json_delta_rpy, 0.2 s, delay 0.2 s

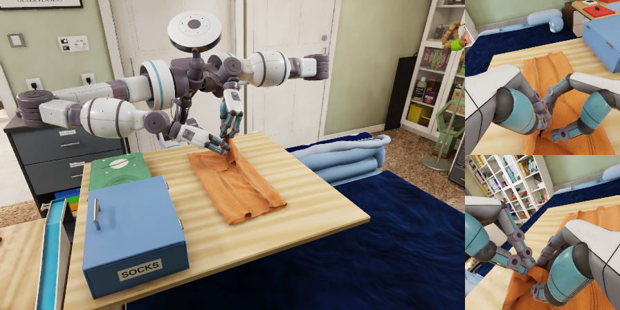R 593 -119 933, -6 82 -58, 100 7 1, 36, tips 21 30 154, 30 86 155, 6 86 155. L 586 -99 974, -6 -34 -94, -100 1 6, 0, tips 18 -53 153, 29 -61 154, 6 -65 156. Base. Camera 1467 -595 1407, -76 46 -46, 53 85 -2

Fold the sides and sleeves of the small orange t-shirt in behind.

{"right": {"grip": 0.15, "thumb": {"thumb_x": 0.1, "thumb_y": 2.4, "thumb_z": 0.0}, "index": {"index_x": 0.0, "index_y": -4.3, "index_z": 0.1}, "middle": {"middle_x": 0.0, "middle_y": -3.5, "middle_z": 0.1}}}
